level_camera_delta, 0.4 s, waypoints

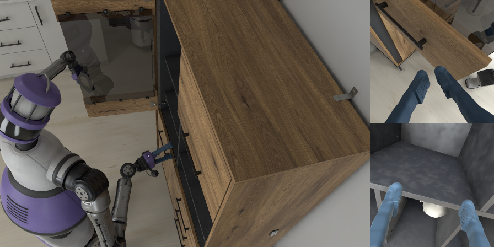R 1 1294 735, 87 -4 49, 4 100 1, 89. L -461 1430 1202, 55 70 -46, -38 -28 -88, 10. Camera 1417, 5 82 57, 100 -6 0

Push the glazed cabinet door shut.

R500500500500500500500 L508502479498502501500
